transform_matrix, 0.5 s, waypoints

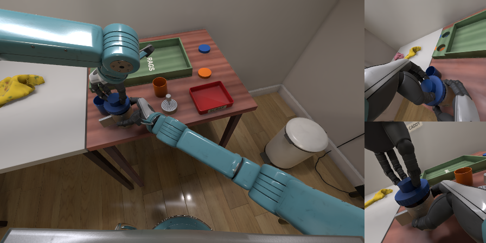R 495 212 43, 2 90 -44, 100 -2 0, 62, tips 16 8 124, 21 85 125, 4 86 125. L 496 212 126, 0 0 -100, -38 -93 0, 34, tips 14 -21 124, 21 -69 125, 4 -70 125. Camera 161 2 512, 55 1 -84, 2 -100 0
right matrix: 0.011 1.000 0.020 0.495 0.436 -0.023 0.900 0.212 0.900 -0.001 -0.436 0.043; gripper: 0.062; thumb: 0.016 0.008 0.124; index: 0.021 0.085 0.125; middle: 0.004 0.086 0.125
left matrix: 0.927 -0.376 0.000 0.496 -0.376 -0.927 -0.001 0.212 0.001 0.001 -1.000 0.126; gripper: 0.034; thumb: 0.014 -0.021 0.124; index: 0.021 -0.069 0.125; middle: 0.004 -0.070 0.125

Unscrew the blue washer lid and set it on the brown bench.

right matrix: 0.012 1.000 0.020 0.495 0.434 -0.023 0.901 0.212 0.901 -0.002 -0.434 0.043; gripper: 0.047; thumb: 0.018 0.043 0.117; index: 0.020 0.063 0.122; middle: 0.004 0.073 0.124
left matrix: 0.746 -0.666 0.002 0.561 -0.666 -0.746 -0.001 0.206 0.002 -0.001 -1.000 0.145; gripper: 0.018; thumb: 0.015 -0.040 0.119; index: 0.020 -0.056 0.121; middle: 0.005 -0.064 0.123
